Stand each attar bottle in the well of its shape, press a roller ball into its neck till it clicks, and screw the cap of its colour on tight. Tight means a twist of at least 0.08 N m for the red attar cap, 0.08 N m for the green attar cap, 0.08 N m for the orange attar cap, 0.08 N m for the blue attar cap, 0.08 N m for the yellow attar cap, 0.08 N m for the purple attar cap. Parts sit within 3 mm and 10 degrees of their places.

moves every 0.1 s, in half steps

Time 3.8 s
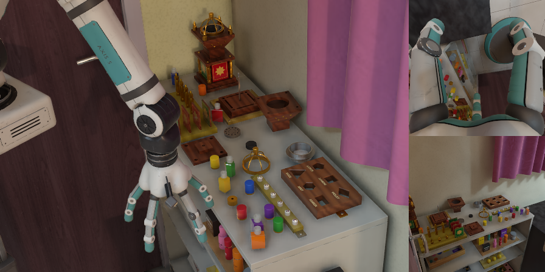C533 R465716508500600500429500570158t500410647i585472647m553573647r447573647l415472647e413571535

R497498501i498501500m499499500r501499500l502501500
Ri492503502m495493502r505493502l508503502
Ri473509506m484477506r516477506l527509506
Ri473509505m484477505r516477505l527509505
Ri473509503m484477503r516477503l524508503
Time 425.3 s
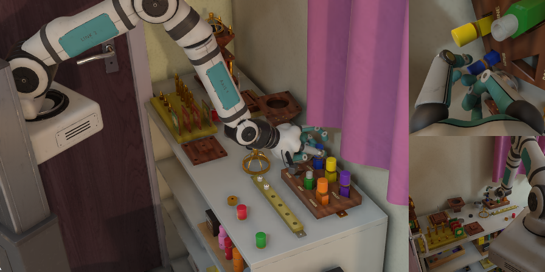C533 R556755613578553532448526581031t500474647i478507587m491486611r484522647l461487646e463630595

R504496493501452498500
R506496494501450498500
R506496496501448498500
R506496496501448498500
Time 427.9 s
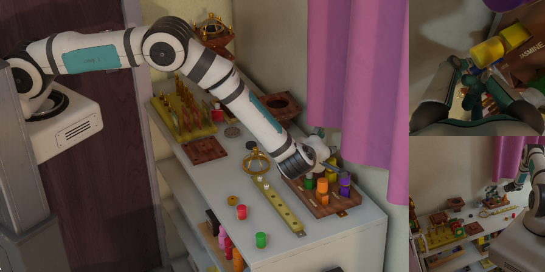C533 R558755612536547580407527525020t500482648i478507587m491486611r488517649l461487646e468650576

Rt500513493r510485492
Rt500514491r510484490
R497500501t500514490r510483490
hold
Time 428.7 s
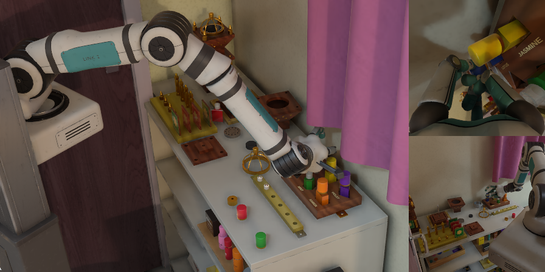C533 R558755612542549576410527533019t500485645i478507587m491486611r488518650l461487646e467648577

R492498506492540506500
R490498505494544504500
R490498505496544501500
R491500503498546499500
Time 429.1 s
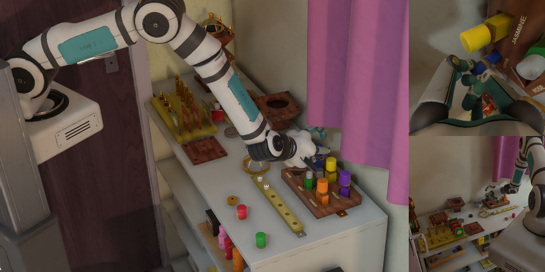C533 R557755612563552557424526560019t500485645i478507587m491486611r488518650l461487646e465636583

R492500506500546500500
R492500506500544500500
R494500506498544499500
R494500506498546499500
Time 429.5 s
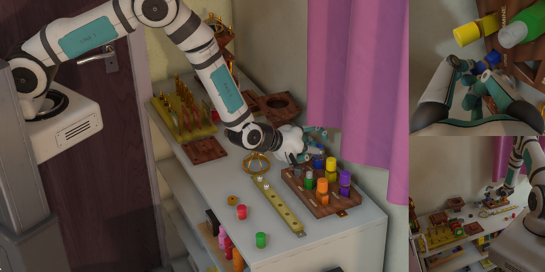C533 R556755613577552537444526579019t500485645i478507587m491486611r488518650l461487646e463631592

R496500507500546500500
R496500507500546500500
R496500507500546500500
R497500508498546499500
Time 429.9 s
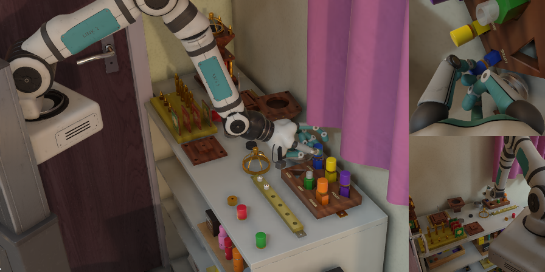C533 R556755613585552506478526594020t500485645i478507587m491486611r488518650l461487646e462629603

R498500506498546499500
R498500506500546500500
R500500506500546500500
R500500506498546499500
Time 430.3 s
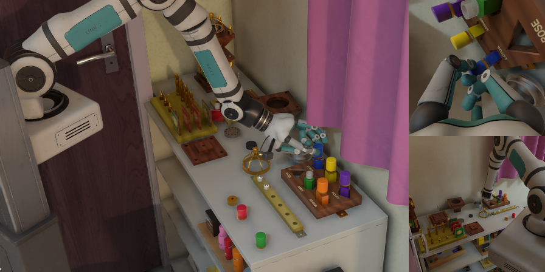C533 R556755614582553477510526596020t500485645i478507587m491486611r487518650l461487646e461630615

R502500507498546499500
R502498507500546500500
R502498507500546500500
R504500506500546500500
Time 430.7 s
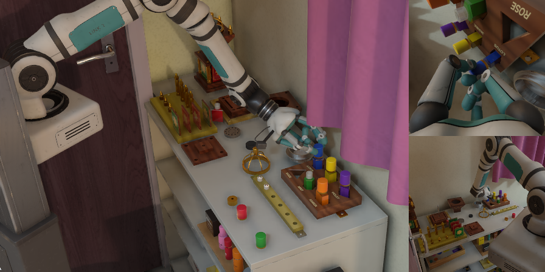C533 R556755615570553452541526587020t500485645i478507587m491486611r487518650l461487646e460636624

R504500506500546500500
R503500505500546500500
R503500505497546501500
R505500504499546502500
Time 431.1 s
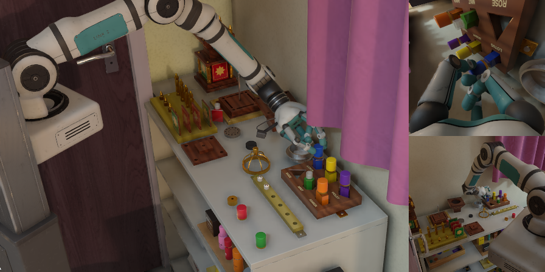C533 R556755616549553431568526569020t500485645i478507587m491486611r487517650l461487646e461646630

R505500504500544500500
R504500501500536500500
R502500501500526500500
R501498498500514500500
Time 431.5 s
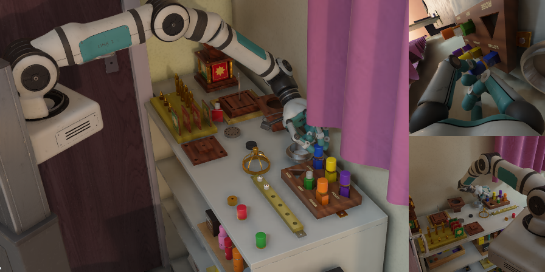C533 R557755616532553421582526551020t500485645i478507587m491486611r486517650l461487646e463659632

hold
hold
Rt500491500r501499497
Rt500485499r496508499
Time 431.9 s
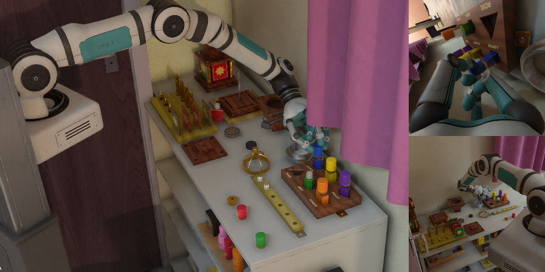C533 R556755616531553421582527550022t500481645i478507587m491486611r486517649l461487646e463660632

Rt500487497
Rt500489499r496509499
Rt500500502r499501498
Rt500503503r501498498
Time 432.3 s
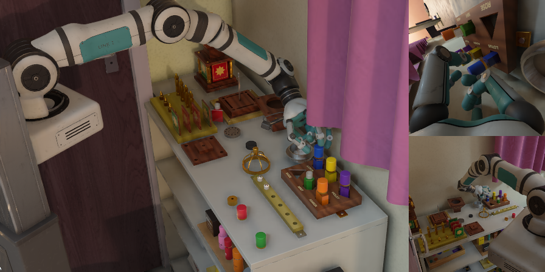C533 R557755616531553421582527550035t500470645i478507587m491486611r483524647l461487646e463660632

Rr501497499
Rt500502501
Rt500501501
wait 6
R499500497
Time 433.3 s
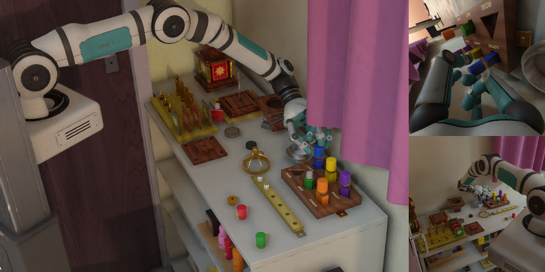C533 R557755616531553421582526550031t500474647i478507587m491486611r484522646l461487646e463660632

hold
hold
hold
R497496497501490498500
R495496496501478498500
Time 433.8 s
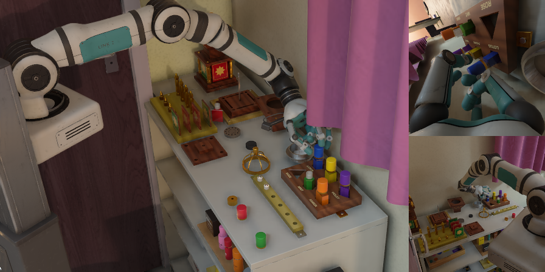C533 R557756616534553422581526553031t500474647i478507587m491486611r484522646l461487646e463658632

R493494496500464500500
R494496494500454500500
R492496493500448500500
R492496493500448500500
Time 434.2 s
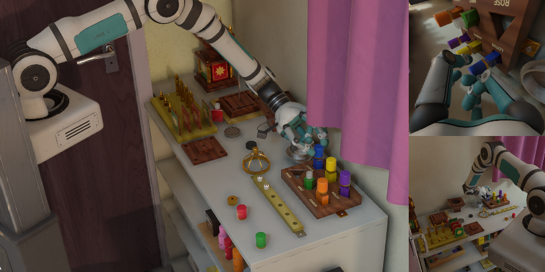C533 R556755615557553436560526575031t500474647i478507587m491486611r484522646l461487646e461643629

R494496492501448498500
R495496490501448498500
R496498492500448500500
R496498492500448500500
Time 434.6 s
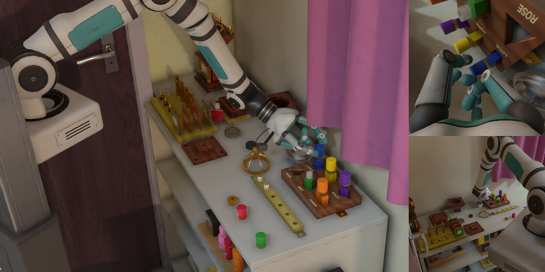C533 R556755614577552463527526593031t500474647i478507587m491486611r484522646l461487646e460633621

R498498493500450500500
R499498491500452500500
R499496491500452500500
R499496491500450500500
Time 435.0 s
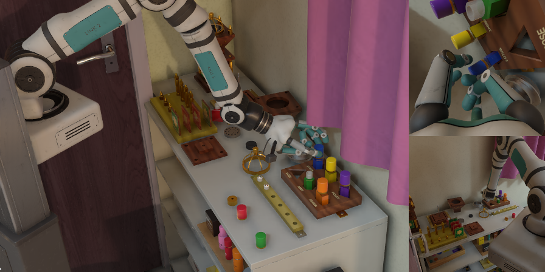C533 R556755613585553492493526596031t500474647i478507587m491486611r484522646l461487646e461629610

R500496494500450500500
R503498492503452499500
R503498492503452499500
R504498493501450498500
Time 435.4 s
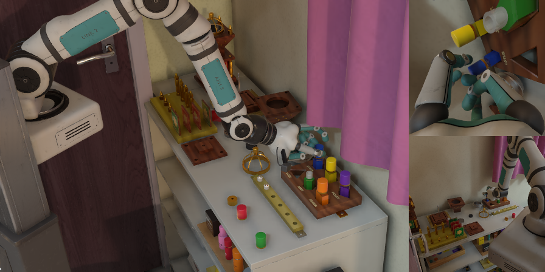C533 R556755613582553522460525588031t500474647i478507587m491486611r484522646l461487646e462629597

R504496493501450498500
R504496495500450500500
R506496496500450500500
R506496494501450498500
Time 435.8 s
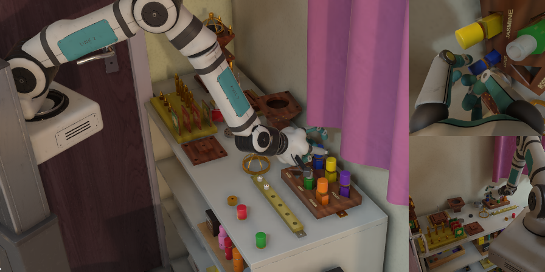C533 R557755612569553550431526568031t500474647i478507587m491486611r484522646l461487646e464633586

R506496494503448499500
R506496496506446496500
R503498497506448494500
R501500496506458496500
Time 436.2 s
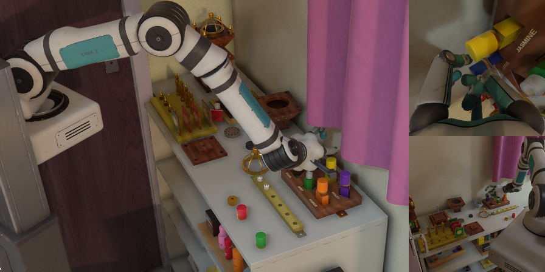C533 R558755612546550574411526538031t500474647i478507587m491486611r484522646l461487646e466644578

R501500498505470497500
R498498499505482497500
hold
hold
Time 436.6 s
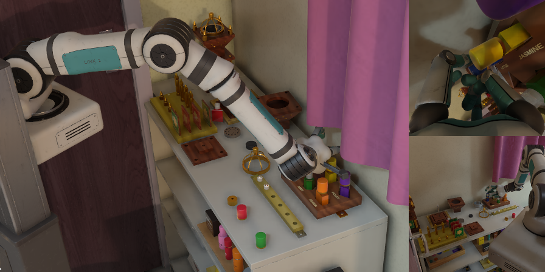C533 R558755611535547581407526525031t500474647i478507587m491486611r484522646l461487646e468651576

hold
hold
Rt500508500r505493500
Rt500510500
Rr506492500
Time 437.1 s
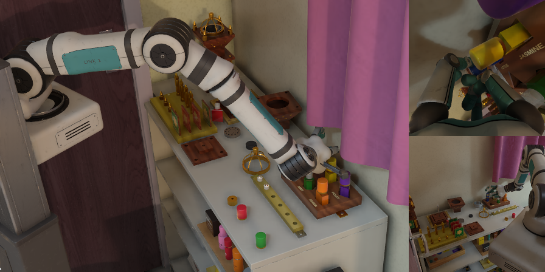C533 R558755612535547581407527525022t500481647i478507587m491486611r487518647l461487646e468651576

Rr504494500
Rt500506498r506490498
Rt500509497r507489496
Rt500512495r509487493
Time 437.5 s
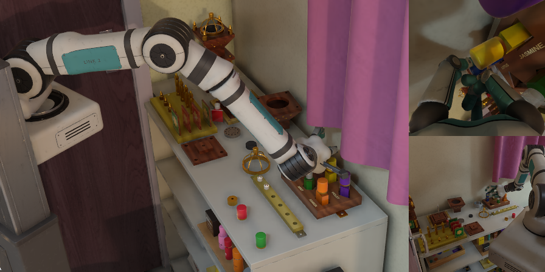C533 R558755612535547581407527525021t500482648i478507587m491486611r488517649l461487646e468651576

Rt500514493r511484490
Rt500516491
Rt500516490r509483490
hold
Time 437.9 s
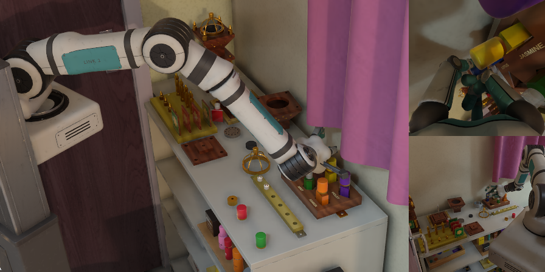C533 R558755611535547581407527525020t500485646i478507587m491486611r489518650l461487646e468651576

hold
R496498501497510501500
R493498502496520501500
R492496504493532502500
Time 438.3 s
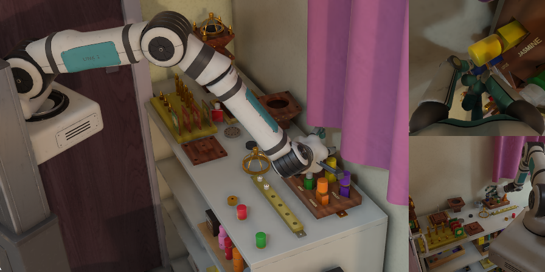C533 R558755612543548576410527534019t500485646i478507587m491486611r488519650l461487646e467648577

R492498506490540505500
R490498505492544504500
R490498505495544503500
R492500506497544501500
